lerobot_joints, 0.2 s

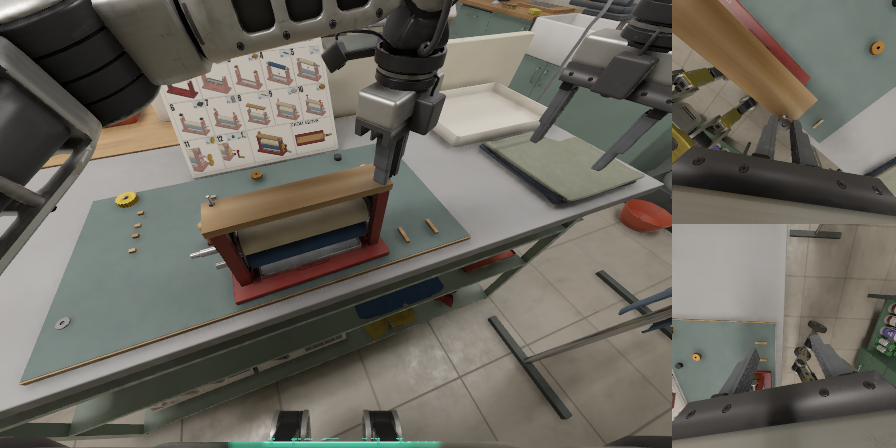R joints 129 62 -116 100 -71 97 -90, 420 -330 1118, 0 0 -100, -82 -57 0, 72. L joints 100 0 -83 80 -81 99 -49, 405 -75 1087, 0 0 -100, 77 -64 0, 19. Torso joints 440. Base. Head 0 50. Camera 117 0 1309, 64 0 -77, 0 -100 0
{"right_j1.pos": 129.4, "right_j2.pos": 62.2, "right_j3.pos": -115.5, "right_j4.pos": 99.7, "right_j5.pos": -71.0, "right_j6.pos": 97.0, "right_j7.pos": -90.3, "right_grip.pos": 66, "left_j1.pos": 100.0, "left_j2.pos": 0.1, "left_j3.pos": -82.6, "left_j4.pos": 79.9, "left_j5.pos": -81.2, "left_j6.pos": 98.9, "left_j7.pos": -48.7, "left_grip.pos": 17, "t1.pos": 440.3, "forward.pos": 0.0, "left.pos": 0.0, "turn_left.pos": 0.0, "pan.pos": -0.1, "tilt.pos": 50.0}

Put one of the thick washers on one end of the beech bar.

{"right_j1.pos": 129.4, "right_j2.pos": 62.2, "right_j3.pos": -115.5, "right_j4.pos": 99.7, "right_j5.pos": -71.0, "right_j6.pos": 97.0, "right_j7.pos": -90.3, "right_grip.pos": 66, "left_j1.pos": 99.3, "left_j2.pos": 0.2, "left_j3.pos": -83.2, "left_j4.pos": 80.3, "left_j5.pos": -81.7, "left_j6.pos": 98.3, "left_j7.pos": -48.6, "left_grip.pos": 0, "t1.pos": 440.3, "forward.pos": 0.0, "left.pos": -0.1, "turn_left.pos": 0.0, "pan.pos": -0.1, "tilt.pos": 50.0}
